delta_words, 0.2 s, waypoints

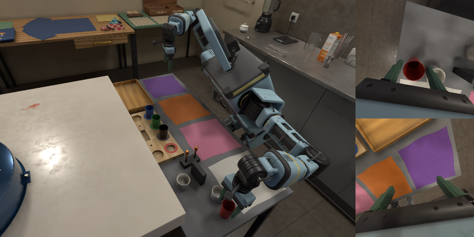R -21 597 1227, 0 100 0, -27 0 96, 110. L 238 737 378, -17 98 -10, -48 0 88, 61. Base. Camera 1604, 5 65 76, 100 -7 0

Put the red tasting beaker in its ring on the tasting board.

R right 0 L down 12 tipaway 0 B500500500
